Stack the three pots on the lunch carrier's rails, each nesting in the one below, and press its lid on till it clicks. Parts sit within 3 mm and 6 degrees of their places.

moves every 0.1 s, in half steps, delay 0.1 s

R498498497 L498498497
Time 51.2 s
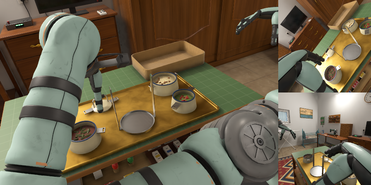C534 R579564402443565450421474556081t513490603i518589604m503590605e678590407 L468572355500600500522500402081t513510603i518411604m503411605e465568271

B501501505
B503504519
B505508537
B506510551
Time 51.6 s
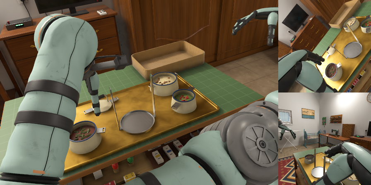C534 R572564401446565446418474551081t513490603i518589604m503590605e670590412 L464571349499600500528500404081t513510603i518411604m503411605e465568264

B507512559
B508512560
R503496498 B507510554
B505508543
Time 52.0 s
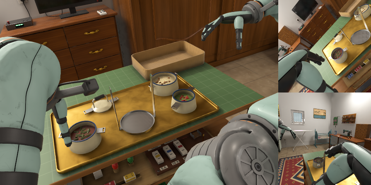C534 R550563398456565438410474536081t513490603i518589604m503590605e645590426 L453572327500600500544500410081t513510603i518411604m503411605e469568245

B504506528
hold
hold
hold
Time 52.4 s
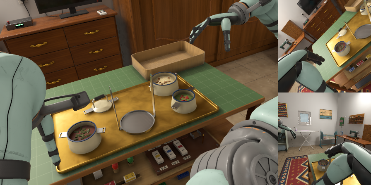C534 R543563396460565436409474531081t513490603i518589604m503590605e636590429 L450571321500600500548500412081t513510603i518411604m503411605e470568240

hold
hold
hold
hold
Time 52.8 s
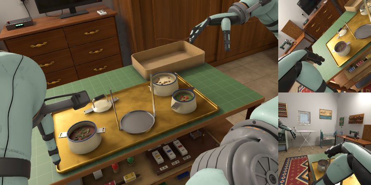C534 R544563396459565436409474532081t513490603i518589604m503590605e636590429 L451571321500600500548500412081t513510603i518411604m503411605e470568240

hold
R497500500493500497500
R497502495481502491500e512496499
R493504493470504485500e514490500
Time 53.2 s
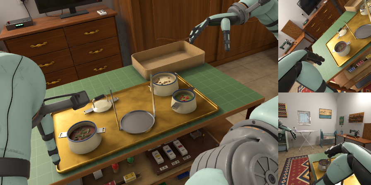C534 R544563395461562432408479534081t513490603i518589604m503590605e637589429 L451571321500600500548500412081t513510603i518411604m503411605e470568240

R491502491457504477500e514486500
R491502491444508469500e516482501
R488502494429512459500e518480502
R486502500417516451500e520478501
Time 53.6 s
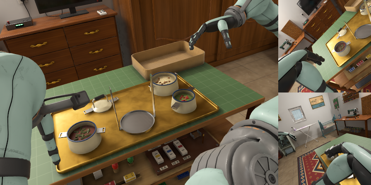C534 R543563393468537413410517540081t513490603i518589604m503590605e638585430 L451571321500600500548500412081t513510603i518411604m503411605e470568240

R484500509407522445500e524474500
R481500518399528437500e524472500
R478502531391532430500e526468499
R476506546384536423500e529464496
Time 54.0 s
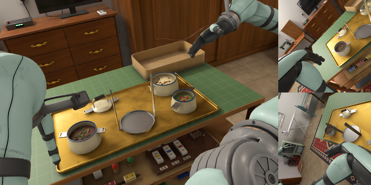C534 R539561396454484413440578517081t513490603i518589604m503590605e640579431 L451571321500600500548500412081t513510603i518411604m503411605e470568240

R477512561379542419500e531464495
R479518574375546417500e533466494
R485524586371548418500e530466494
R493530593367550420500e533464491
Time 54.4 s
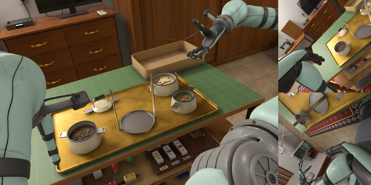C534 R534565414413465466489581443081t513490603i518589604m503590605e645571430 L451571321500600500548500412081t513510603i518411604m503411605e470568240

R503534598365550427500e536464489
R514532600365550434500e537464486
R522532600368550442500e534470486
R529528597372548451500e536476485
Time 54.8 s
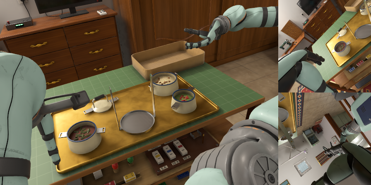C534 R537573438402510520480499402081t513490603i518589604m503590605e650564428 L451571321500600500548500412081t513510603i518411604m503411605e470568240

R536526592377546462500e531474485
R540520587385544473500e534480483
R541514579397542482500e530480484
R541512569407538490500
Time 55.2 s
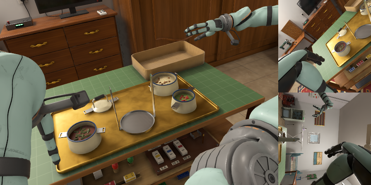C534 R547579457417552522446435447081t513490603i518589604m503590605e655559426 L451571321500600500548500412081t513510603i518411604m503411605e470568240

R538506561421534495500
R533506550437528498500
R526502540451522500500
R517502527467514501500
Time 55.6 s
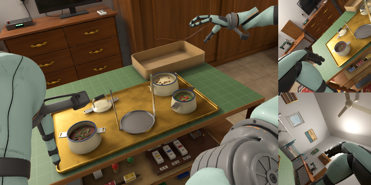C534 R555581468422561510438421498081t513490603i518589604m503590605e658557424 L451571321500600500548500412081t513510603i518411604m503411605e470568240

R508500514484508502500
hold
R497500502
R497500502500500500500
hold
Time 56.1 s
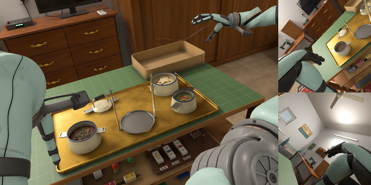C534 R557581470421561508439421506081t513490603i518589604m503590605e659557424 L451571321500600500548500412081t513510603i518411604m503411605e470568240

R494504499t500503501i500497501m500497500 L499500506t500497501i500503501m500503500
R483518497499500498500t500509501i500491501m500491500 L506490525506506498500t500492501i500509501m500509500
R470532496499500496500t500512501i500489501m500488500 L512480545512512496500t500488501i500511501m500512500
R465540495500500493500t500512500i500488500m500488500 L517476554517516496500t500488500i500512500m500512500
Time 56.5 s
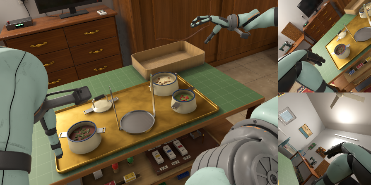C534 R554584469422562507438422506071t513497605i518581606m503582605e657559425 L453569326501600504544503410072t513503605i518419606m503418605e468566242

R465542495500500493500t500511500i500489500m500488500e483510510 L519474558520520493500t500489500i500510500m500512500
R464544494498500494500t500511500i500489500m500488500 L520474559523522494500t500489500i500511500m500512500
R465544495500500493500t500513500i500489500m500488500 L520478559524522493500t500487500i500511500m500512500
R464544498500500493500t500512500i500489500m500488500 L521482561524522493500t500488500i500511500m500512500
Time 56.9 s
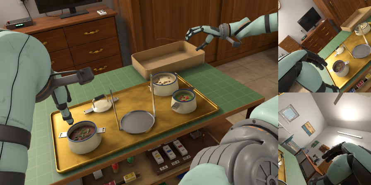C534 R547594468425566507434425506044t513510605i518567606m504568605e651563428 L458563339507598519530516406045t513490605i518432606m503432605e463565248

R464544498500500493500t500511500i500493500m500493500 L520486562524522493500t500489500m500507500
R466544500500500493500t500507499i500494499m500497499 L519490565524522493500t500497500i500506500m500505500
R466546504500500493500t500499500i500497500m500498500 L519494565524522493500t500497500i500504500m500503500
R469548508500500493500t500501500i500498500m500499500 L519502565524522493500t500497499i500504499
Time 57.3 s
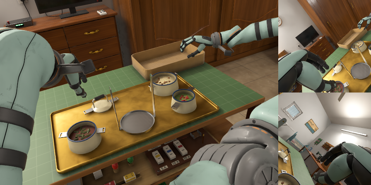C534 R540604468429570506430429506027t513520604i518559605m504561605e644567430 L464560354516593534515531406028t513481605i518441606m503441605e460564254

R471548508500500493500t501512497i500491498m500495499 L517508566524522493500t501487497i500509498m500505499
R474548508500502493500t500502500i500499500m500498500 L515512566524522493500t500497499i500503499m500501499
R478550511500502493500t500508498i500494499m500497499 L515518566524522493500t501491498i500506499m500504499
R483552510498500494500t499495501i500504501m500500501 L513528564526524492500t499505501i500495501m500499500
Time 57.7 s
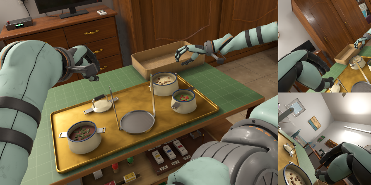C534 R534615469432573506427432507019t513525604i518555605m504557605e636573432 L468562369528585545501546411016t513474603i518447604m503444604e457561260

R487552509498500494500 L510536559526522492500m500499501
R490550507501502494500 L503542549523518494500i500495501e484506533
R493544505501502494500 L499542537519516496500e482528530
R497524502 L498526521512510496500e487530519
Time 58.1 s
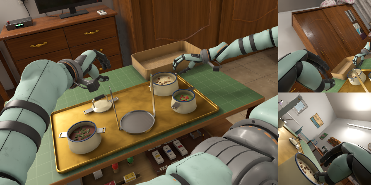C534 R533626471435576506424435507023t512521604i518558605m504558605e632578432 L471570380538575553491560421023t513478604i518443605m503443605e453564267

L499508508e496506508
hold
hold
R497500502
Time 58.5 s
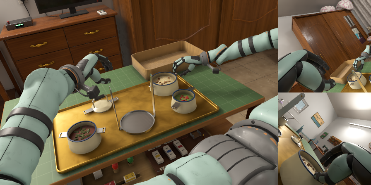C534 R533627471436576506424435507024t512521604i518558605m504558605e632578432 L471571380540574554490562422023t513478604i518442605m503443605e452565268

hold
L493502500
L491504501
hold
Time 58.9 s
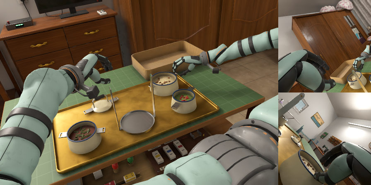C534 R533627471436576506424435507024t512521604i518558605m504558605e632578432 L471571380540574554490562422023t513478604i518442605m503443605e452566268

L494502502
hold
hold
R496526501
R496550501
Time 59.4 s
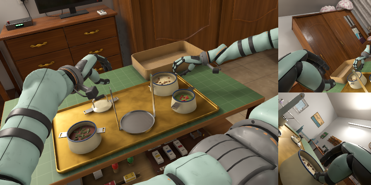C534 R533629471436576506424435507024t512521604i518558605m504558605e631580432 L471571380540574554490562422023t513478604i518442605m503443605e452566268

R497552502
R497538502
R498522501
R497508500
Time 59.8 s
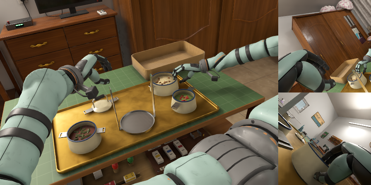C534 R533637471436576506424435507024t512521604i518558605m504558605e629586431 L471571381540574554490562422023t513478604i518442605m503443605e452566268

hold
Rt500502500i500497500m500497500
Rt500505500i500495500m500495500
Rm500494500
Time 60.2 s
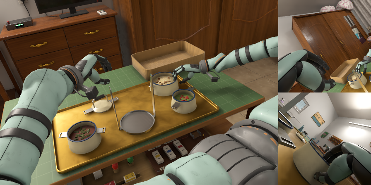C534 R533637471436576506424435507020t512523604i518556605m504555606e629586431 L471571380540574554490562422023t513478604i518442605m503443605e452566268

Ri500495500m500494500
Rt500503500i500500499m500494500
Rt500503501i500501500m500494500
Rt500503500i500501500m500500499
